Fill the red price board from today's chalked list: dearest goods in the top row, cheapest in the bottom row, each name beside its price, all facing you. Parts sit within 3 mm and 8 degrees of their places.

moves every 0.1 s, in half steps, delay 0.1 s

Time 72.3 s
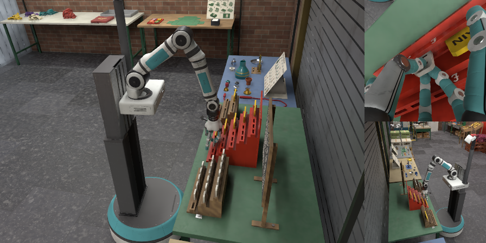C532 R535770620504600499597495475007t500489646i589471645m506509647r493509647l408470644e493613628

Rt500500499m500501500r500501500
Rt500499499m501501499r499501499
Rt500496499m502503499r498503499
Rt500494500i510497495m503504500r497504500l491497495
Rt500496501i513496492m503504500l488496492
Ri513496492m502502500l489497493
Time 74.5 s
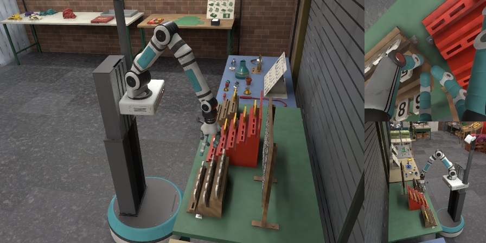C532 R527748578506600499597494476019t500482647i611464631m510514646r490514647l388463630e474602610

R478498395
R479496393498498499500
R478498395500498497500
R478496395
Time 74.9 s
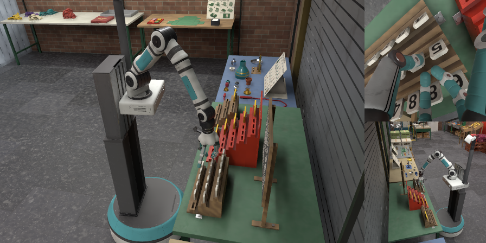C532 R523748555508600499597492477019t500482647i611464631m510514646r490514647l388463630e471606600

R480496396
R480496396498500499500
R479498397497500498500
R479500400
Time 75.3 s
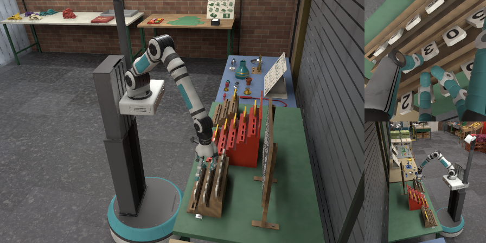C532 R519747532509600499597491477019t500482647i611464631m510514646r490514647l388463630e469612589

R482506410
R486518435
R490528463
R495528486
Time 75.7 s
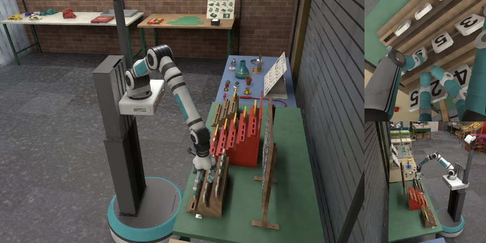C532 R515749513510599498597490477019t500482647i611464631m510514646r490514647l388463630e467621579

R498524499
R499522502
R499518502
R499510502
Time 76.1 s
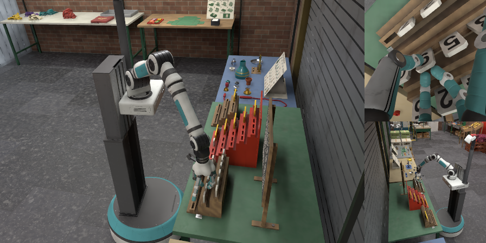C532 R515755511510599498597490477019t500482647i611464631m510514646r490514647l388463630e468625577

hold
hold
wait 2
R499496504
hold
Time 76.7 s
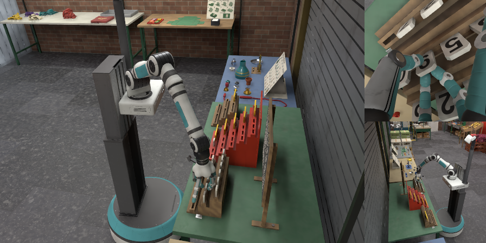C532 R515757511510599498597490477019t500482647i611464631m510514646r490514647l388463630e468626576

R499496504
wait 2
Rt500501500i502499498r501499500
Rt500504500m498497500r503496500
Rt500505500m497496500r503495499
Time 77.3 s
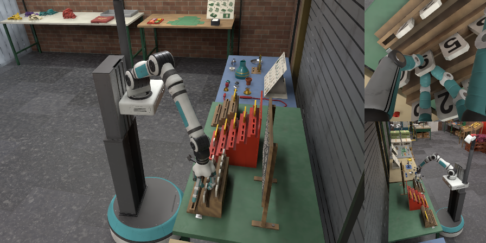C532 R515757511510599498597490477019t500483647i612464630m510514646r490514647l388463630e468626577

Rt500505500r504495499
Rt500505500m497496500r504495500
Rt500505500m497496500r503496500
Rt500500499m497496500r500500499
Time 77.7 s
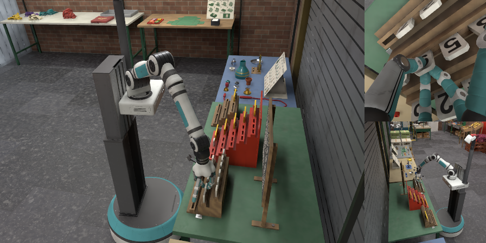C532 R515757511510599498597490477008t500488647i613463629m508510647r493510648l388463630e468626577

Rt500504497m497497497r503496497
Rt500510494i497501502m495493494r506492494l502501502
Rt500515491i494502505m493491492r509488492l506502505
Rt500515491i492503507
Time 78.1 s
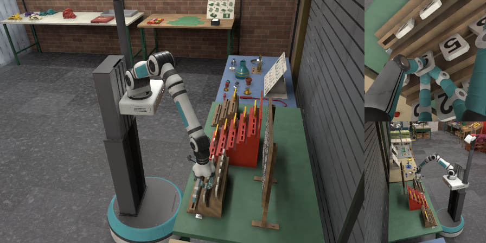C532 R515757511510599498597490477006t500489646i610464631m507509646r494509647l388464630e468626577

R498488503t500514492i494502505m493490493l506502505
R498476503i497501503l506502505
R498464503i498501501r507489492l506502505
R498456503i498500501l506502504
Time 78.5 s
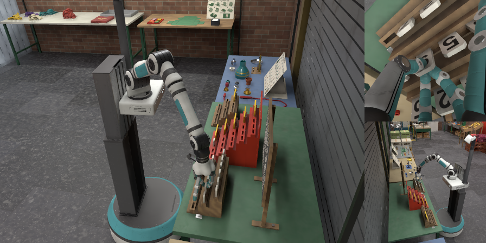C532 R515754511510599498597490477005t500490646i601467639m507509646r494508647l396466637e468625577

R500438507i497501502l506502504
R501420513i495502503
R505408531l505502503
R508410553502500501500
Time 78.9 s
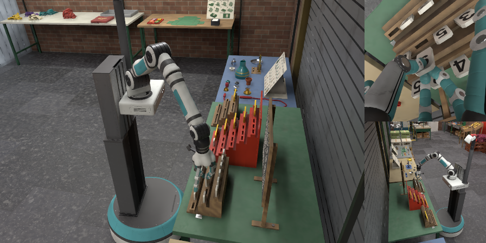C532 R515740513510599497597490477005t500490646i597469641m507509646r494508646l402468641e465617582

R512428578i497501502r507488492l504501502
R515454595500500503500i496501502l504501502
R516482606
R518502610502500501500
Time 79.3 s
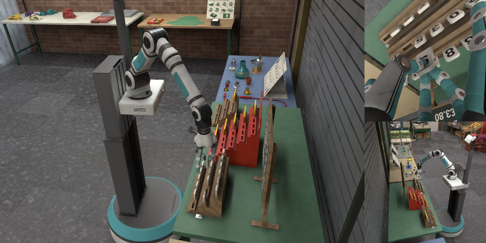C532 R518727530509600497597491477005t500490646i593470644m507509646r494508646l407470643e463604594

R517516609i498500500l503501501
R516524606502500501500
R516530606i498501501m493491493
R518532607503500502500
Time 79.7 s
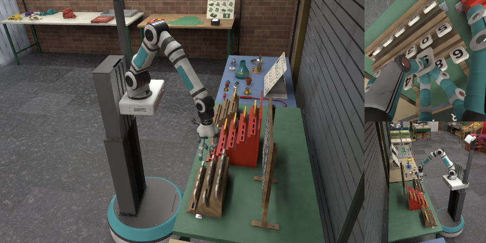C532 R522731553508600498597492477005t500490646i590471644m507509646r494508646l410471645e464599605

R516530606
R516530606502500501500
R516530606
R516530606502500501500
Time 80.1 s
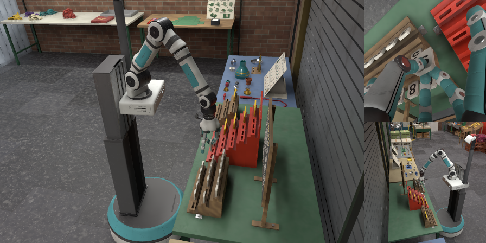C532 R527738576506600498597493476005t500490646i589471645m507509646r494508646l410471645e468597612

R516532603
R516538603502500501500
R513548591
R511560573
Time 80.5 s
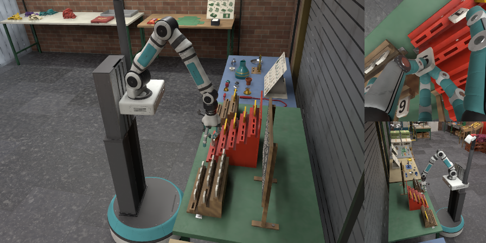C532 R530746598505600499597495476005t500490646i589471645m507509646r494508646l410471645e474598620

R506562546502500501500
R503554522
R500540507
R499528502
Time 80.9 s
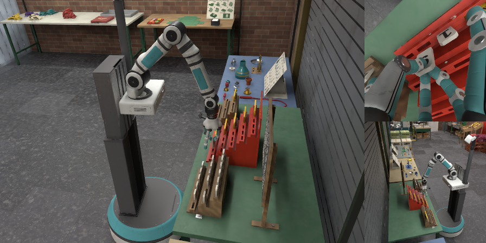C532 R532759607504600499597496476005t500490646i589471645m507509646r494508646l410471645e484605622

R497514500
R498504499
hold
hold
Rm494491494r506487492l501500500
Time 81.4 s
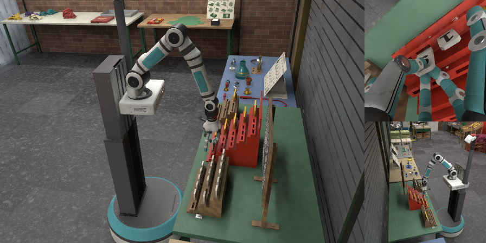C532 R532762607504600499597495476005t500490646i589471645m507509646r494508646l410471645e487608622

hold
hold
R497498498
hold
R497500498
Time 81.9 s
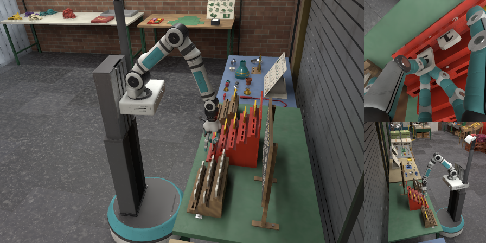C532 R532762607504600499597496476005t500490646i589471645m507509646r494508646l411471645e487608622

hold
R498498499
R498498499
R498504499499498502500
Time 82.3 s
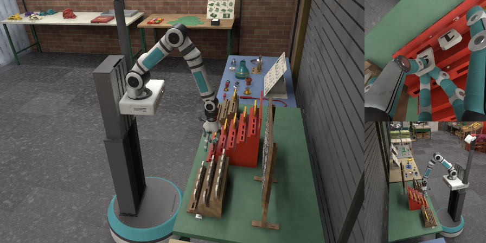C532 R532762607504600499597496476005t500490646i589471645m507509646r494508646l411471645e487608621

R498510499496496505500
R501510498496496505500
R501510498
R498510499
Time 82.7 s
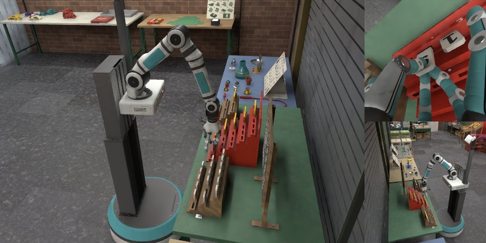C532 R532764607502600497598498479005t500490646i589471645m507509646r494508646l411471645e488609622

R497510500
R497510500
R497510500
R498510499
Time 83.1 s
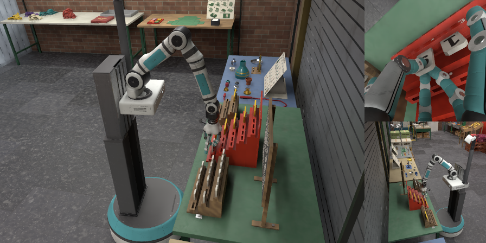C532 R532767607502600497598498478005t500490646i589471645m507509646r494508646l411471645e490611621

R498508499
R497510500
R497508500
R498504499
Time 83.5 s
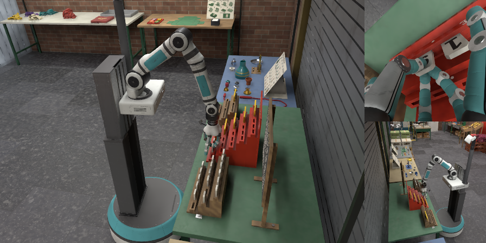C532 R532769607502600497598498478005t500489646i589471645m507508646r494508646l411471645e491613621

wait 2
Rt500513492m495492495
Rt500506497m498496498r503494497
Rt500499500m499500500r500500501
Rm500501500r500501500
Rr500501499
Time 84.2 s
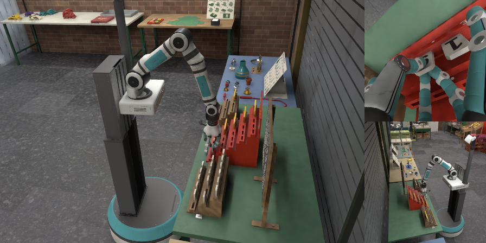C532 R532769607502600497598498478007t500488647i589471645m507509647r493509647l411471645e492613621

Rt500500499m501501499r499501499
Rt500499499i503499499m501501499r498502499l497499499
Rt500495500i506498497m503504500r497504500l494498497
Rt500494500i513496492l488496493
Rt500496500i513496492l487496492
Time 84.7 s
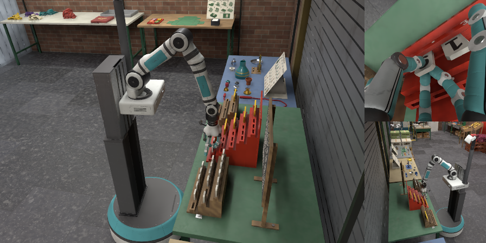C532 R532770607502600497598498478014t500485646i593470644m509512646r491512646l408470643e492613621

Rt500499500i513496491l488496492
R498490499i511496491l488496491
R498478499i508497493l490497493
R498466499i506498495
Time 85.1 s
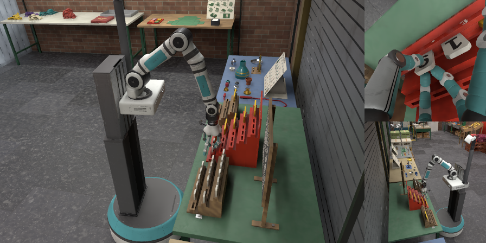C532 R532768607502600497598498478019t500482646i608465633m510514647r490514647l393465633e491613621

R497460498l497499497
R497458478497500500500
R495458449493500500500l499500499
R491460424490502497500
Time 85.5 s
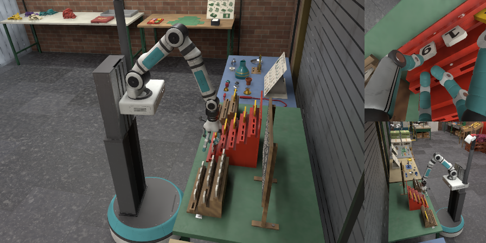C532 R532760604502600496598497479019t500483646i613464629m510514647r490514647l388464630e487608622

R489464410487502498500
R487468403484502498500
R488470402482502497500
R489472403484504498500
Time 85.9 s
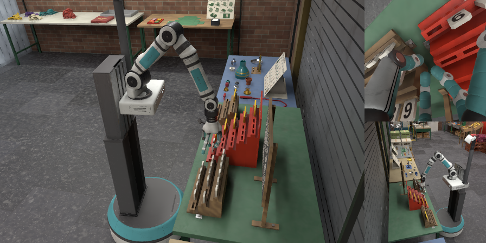C532 R530753584504599486597493478019t500483646i613464629m510514647r490514647l387464629e480604617

R490476406486504499500
R491492424488502499500
R493512448491500498500
R496524472
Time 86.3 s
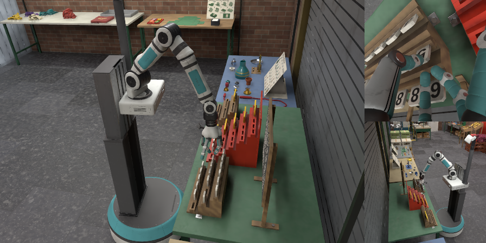C532 R528750566505597477597490477019t500483646i613464630m510514647r490514647l387464629e477604611

R499524492
R498522499
R497522500
R497516500
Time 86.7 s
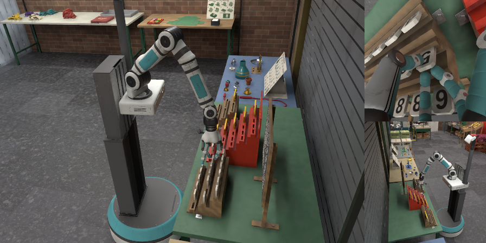C532 R528755564505597476597490477019t500483646i613464630m510514647r490514647l387464629e480607608

hold
hold
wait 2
Rt500502500m499498500r502498500
Rt500505500m497496500r503496500
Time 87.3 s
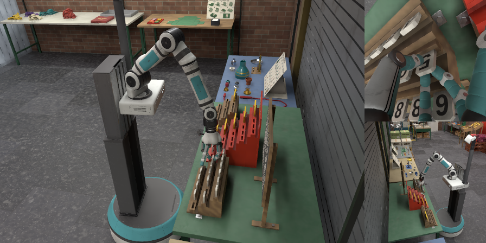C532 R528757564505597476597490477019t500483646i613464630m510514647r490514647l387464629e481609607

Rr503496500
Rt500505500m497496500r503495500
Rt500505500m497496500r504495500
Rt500503500m497496500r503497499
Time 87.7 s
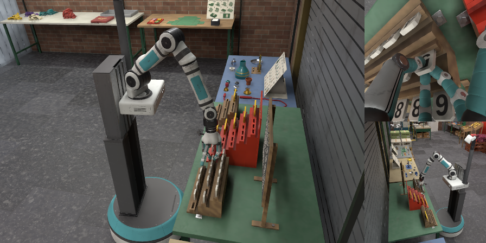C532 R528757564505597476597490477010t500487647i613464630m508511647r493510647l387464629e481609607

Rt500501499m499499499r502497498
Rt500507496i499500501m496495496r505494495l502500502
Rt500512492i496501504m493492493r507490493l506502505
Rt500515491i493502506m492489492r509488492
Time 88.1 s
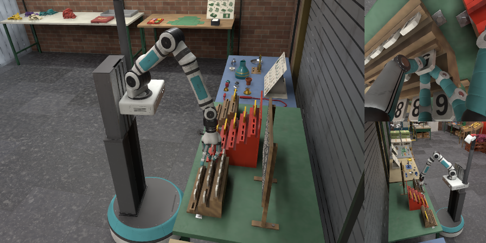C532 R528757564505597476597490477007t500488647i612464630m507509647r493509647l387464629e481609607

R499496502i493502506l506502505
R499486502i494502505l506502505
R499474502i494502505r508489492l506502505
R499466502i494502504l506502504
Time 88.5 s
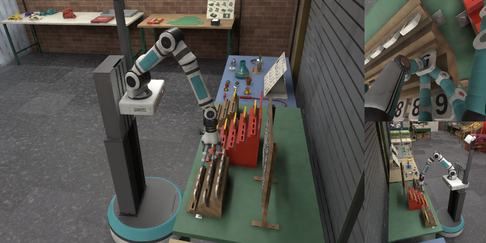C532 R528756564505597476597490477005t500489646i605466636m507508646r494508647l394466635e480608607

R498466509i496501503l506502504
R498476536500500503500l507502504
R501492566i497501502l507502504
R502510588501500506500i499500501l507502504
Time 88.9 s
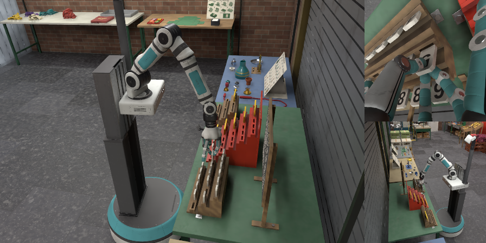C532 R528750567504597476597490477005t500489646i601467640m507508646r494508647l402468640e477604611

R503520597501500506500l506502503
R503528591501500506500i500501500l505502502
R502530578501500506500
R500534554502500504500
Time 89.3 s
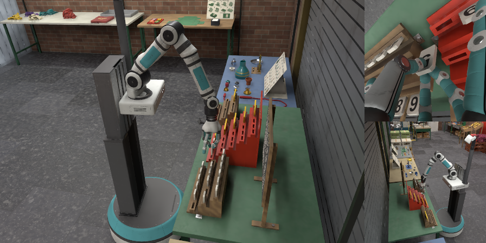C532 R529754586500597476597494477005t500489646i599468641m507508646r494508647l409471644e482604620

R498534530i498500501
R497528510
R499520502
R498510499i498500501
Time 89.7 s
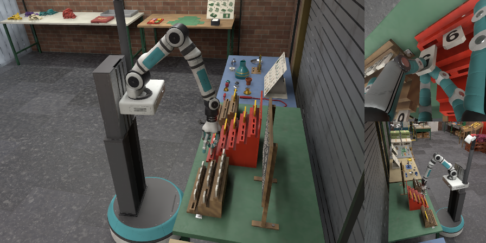C532 R529761594498597477597496477005t500489646i597469642m507508646r494508647l411471645e487608622

hold
hold
Ri498501501
R497502500
R497506500498500499500
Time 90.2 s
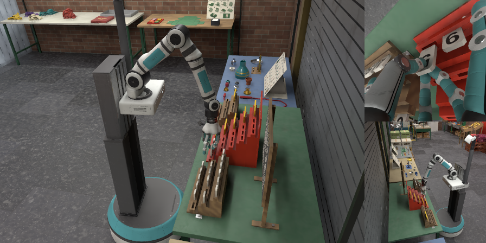C532 R529762594499597477597496477005t500489646i595469643m507508646r494508647l411471645e488609622

R497510500i498501501m493491493
R498510499498500499500
R498510499
R498510499
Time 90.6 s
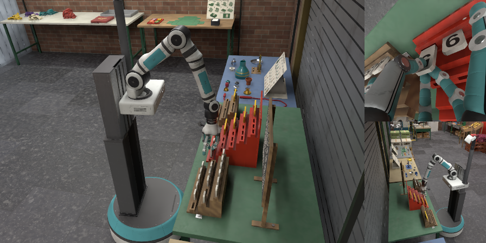C532 R529764594499597476597495477005t500489646i593470644m507508646r494508647l411471645e490611622

R498510499i498500501
R498510499
R497510500
R497510500
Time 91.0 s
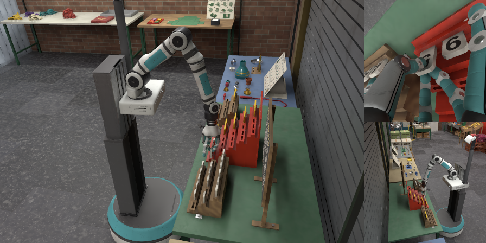C532 R529767594499597476597495477005t500489646i591470644m507508646r494508647l411471645e491612621

R498510499
R498510499
hold
hold
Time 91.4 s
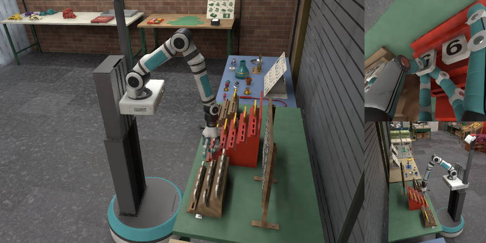C532 R529769594499597476597495477005t500489646i591470645m507508646r494508647l411471645e493614621

hold
Rt500509495m496494496r505493495
Rt500501499m499499499r501499499
Rt500499500m500501500r500501500
hold
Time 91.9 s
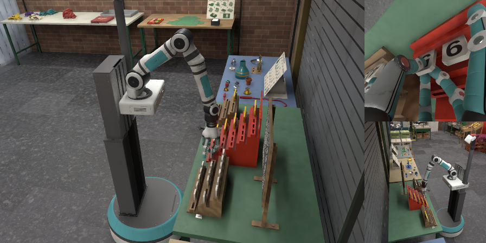C532 R529770594499597476597495477006t500489647i591470645m507509647r494509647l411471645e493614621

Rt500500499m501501500r500501500
Rt500499499r499501499
Rt500496499i501500499m502503499r497503499l498499499
Rt500494500i511497494m502503500r496505500l489496494
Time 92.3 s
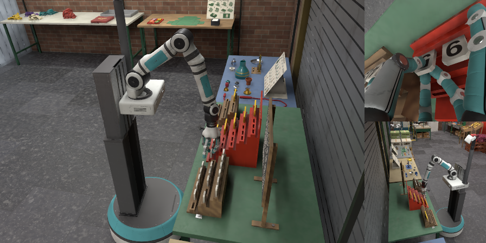C532 R529770594499597476597495477010t500487646i591470645m508510647r493510647l411471645e493614621

Rt500496501i513496492m502503500r497504500l484495491
Ri513496491
R498494499l487496490
R498482499i506498495m500501500l491497492
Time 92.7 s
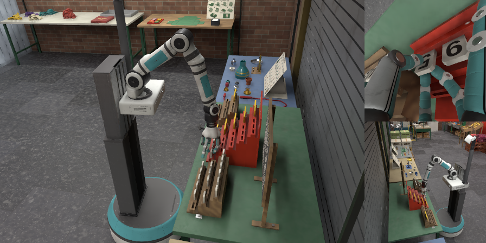C532 R529770594499597476597495477019t500482647i602467639m510513646r490514647l396467637e493614621

R498468499l493497494
R498460499
R494452491i511497490
R488442472503500500500l499500500
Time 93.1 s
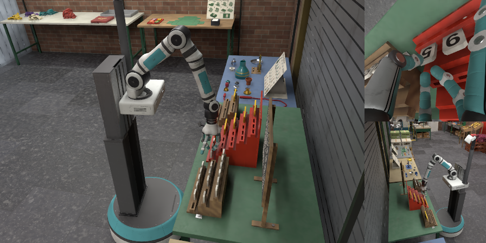C532 R529763594499597476597495477019t500482647i604466637m510514646r490514647l388463629e489610622

R481442449505500496500
R470458423508500496500
R464476407508500496500i504498496
R465490400508498496500
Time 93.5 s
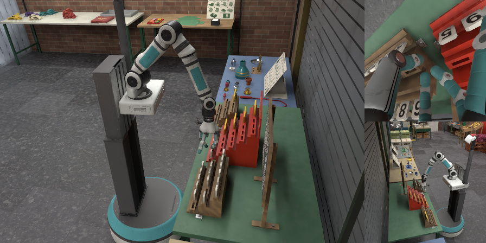C532 R524753582502598480597494477019t500482647i610465632m510514646r490514647l388464630e479603618

R462496400508498496500l498499498
R462498400510500497500i503499497
R462498400511500495500
R462498400509498494500
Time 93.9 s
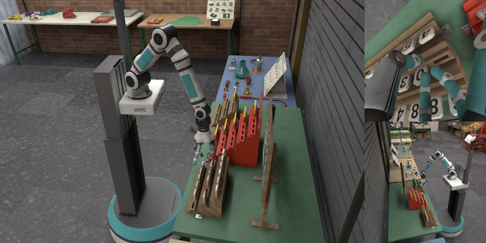C532 R517752560505599487597492476019t500482647i611464631m510514646r490514647l387463629e473604605

R462500400508498496500
R463502401508498496500
R464512407508498496500
R467530416505500496500
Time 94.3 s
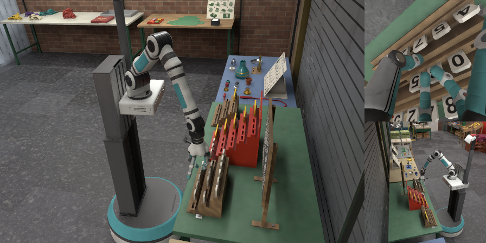C532 R509753539508599494597490477019t500482647i611464631m510514646r490514647l387463629e467608593

R473546435504500498500
R484552464
R492546487
R497534500498500499500
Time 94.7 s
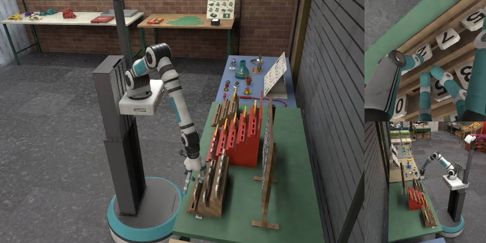C532 R505763527510600498597490477019t500482647i611464631m510514646r490514647l387463629e466618581

R498524503
R499520502
R499518502
hold
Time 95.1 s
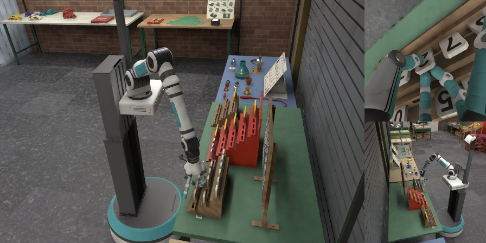C532 R505769527510599498597490477019t500482647i611464631m510514646r490514647l387463629e467622578

hold
hold
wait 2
R499498504
hold
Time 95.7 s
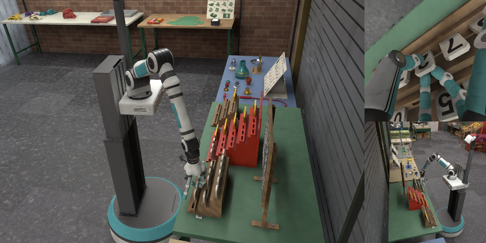C532 R505770527510599497597490477019t500482647i611464631m510514646r490514647l387463629e467623578

hold
hold
Rt500504500m499498500r502497500
Rt500506500m497496500r503496500
Rt500506500r503496500
